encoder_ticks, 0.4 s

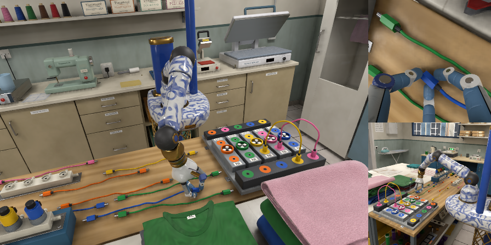R joints 0 59 -25 74 46 63 50, 612 -66 16, 1 32 -95, -1 -95 -32, 21, tips 0 -21 147, 15 7 146, -15 7 146. Torso joints 583. Base. Camera 1165 -222 612, -85 21 -48, 27 96 -7
2050,2724,1759,2891,2568,2768,2615,21,0,-21,147,15,7,146,-15,7,146,583,0,0,2048

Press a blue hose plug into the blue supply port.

2184,2793,1847,2792,2633,2902,2550,21,0,-20,146,14,10,146,-14,8,146,583,0,0,2048
